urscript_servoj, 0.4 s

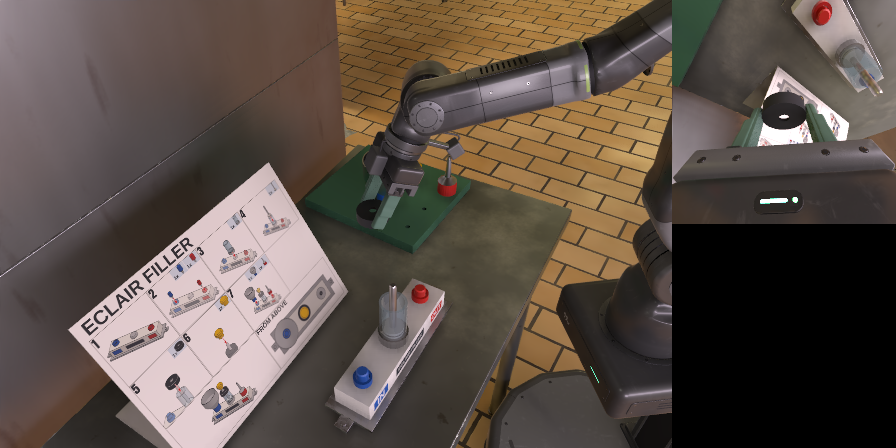R joints 10 18 87 9 53 -24, 544 -125 1064, 38 6 -92, -16 99 -1, 55. Torso joints 418. Camera 625 575 1668, -2 -74 -67, -99 8 -7
servoj([0.1809, 0.3117, 1.5253, 0.1580, 0.9295, -0.4145])
rq_move(128)
set_torso([0.418])

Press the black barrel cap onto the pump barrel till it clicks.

servoj([-0.0707, 0.2408, 1.6154, 0.0270, 0.8858, -0.0695])
rq_move(150)
